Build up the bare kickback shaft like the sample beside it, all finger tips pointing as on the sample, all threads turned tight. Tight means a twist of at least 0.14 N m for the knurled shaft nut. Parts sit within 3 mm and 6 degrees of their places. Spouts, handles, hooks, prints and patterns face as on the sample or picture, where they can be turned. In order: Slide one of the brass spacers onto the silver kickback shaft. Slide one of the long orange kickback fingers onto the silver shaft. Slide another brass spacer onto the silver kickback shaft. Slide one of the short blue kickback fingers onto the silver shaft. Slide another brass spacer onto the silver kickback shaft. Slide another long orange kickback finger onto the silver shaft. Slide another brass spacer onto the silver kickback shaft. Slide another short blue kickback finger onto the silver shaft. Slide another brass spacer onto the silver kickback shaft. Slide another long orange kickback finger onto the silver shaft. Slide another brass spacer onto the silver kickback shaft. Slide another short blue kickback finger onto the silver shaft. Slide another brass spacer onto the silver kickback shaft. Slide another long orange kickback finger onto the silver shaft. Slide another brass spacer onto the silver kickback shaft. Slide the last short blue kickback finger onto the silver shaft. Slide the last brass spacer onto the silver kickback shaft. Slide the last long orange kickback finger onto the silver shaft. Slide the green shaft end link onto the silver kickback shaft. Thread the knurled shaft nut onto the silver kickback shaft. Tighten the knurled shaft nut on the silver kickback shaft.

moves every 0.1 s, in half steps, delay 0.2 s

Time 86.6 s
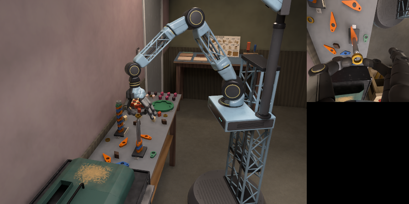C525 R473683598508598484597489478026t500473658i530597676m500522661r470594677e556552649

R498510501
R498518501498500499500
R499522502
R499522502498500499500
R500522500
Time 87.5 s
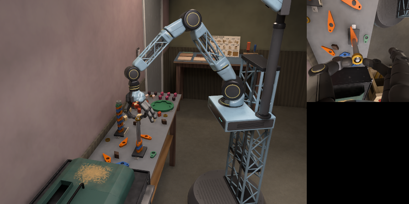C525 R472689598509598483597487478026t500473658i530596676m500522661r470594677e552555651

R501536502481500505500
R503540503471500508500e487522559
R501546504465500509500e482532583
R501548502463500510500
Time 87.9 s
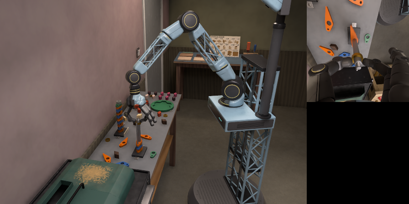C525 R472696598508597476597487479025t500473658i530596676m500522660r470594677e549557655

R501546502463500510500t500510496m500485493
R501540502469500508500e479568617
R501540502475500507500e479574611
R500546500485500504500e476576589
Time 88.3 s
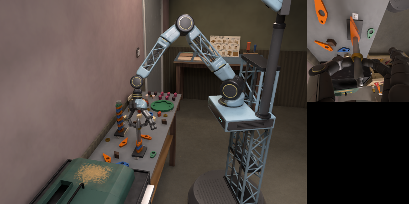C525 R473705598502589454598489483023t500474658i530596676m500521660r470594677e545566674

R500558500492500500500e470574568
R499568498e466574550
R499568498e466572542
R500556500e474560534
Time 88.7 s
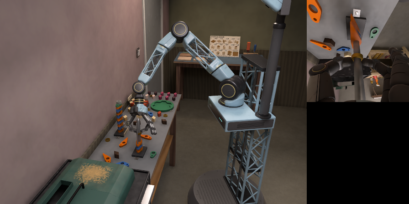C525 R473715598499582443598490484023t500474658i530596676m500521661r470594677e540580692

R499538498e484544525
R499520498e491524513
Re497508503
hold
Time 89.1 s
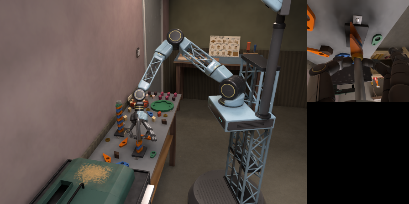C525 R473726598500582443598489484023t500474658i530596676m500521661r470594677e534593699

hold
Rt500505498m500491496
Rt500500501m500499500
Rt500499500m500501500
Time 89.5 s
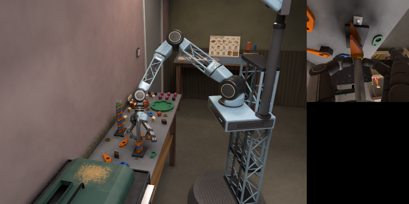C525 R472727598499582443598490484023t500474658i530596676m500521661r470594677e534594700

hold
Rt500498500m500502500
Rt500498500m500502500
Rt500494500i500502499m500506500r500502499
Rt500492500i500515492m500509499r500515492
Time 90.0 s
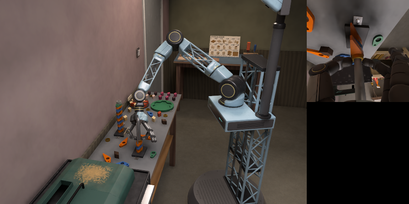C525 R472727598500582443598489484026t500473658i530596676m500522661r470594677e534594700

Rt500491501i500520487m500510499r500520489
Rt500494500i500518487r500520488
Rt500497500i500510492r500515489
Rr500511492
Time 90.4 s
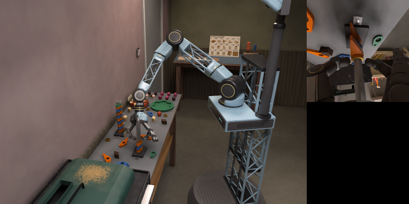C525 R472727598500582443598489484043t500465658i530612667m500532660r470610668e534594700

Rr500507494
hold
R501498512502502501500i500505496e505498505
R500498533506504500500i500505496r500501499e516492514
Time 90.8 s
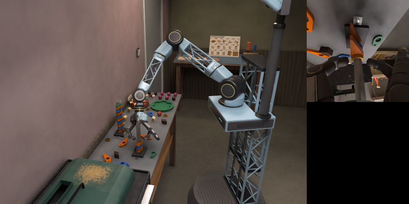C525 R472727598500582443598489484047t500463658i530617664m500534660r470623658e534594700

R500496562511508501500i500505496e527478516
R500496587515512500500i500505495
R500496601519514501500
R500498610521514501500i500504496
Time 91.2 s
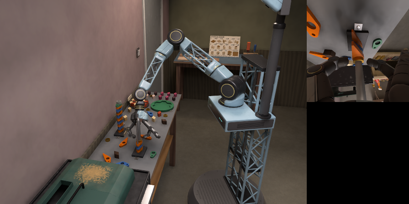C525 R472727604498584446598491481047t500463658i530621660m500534660r470624657e537592702

R498500612522514498500i500503497
R501502614522514498500i500503497
R501504614524516498500
R501504614525516500500i500503497
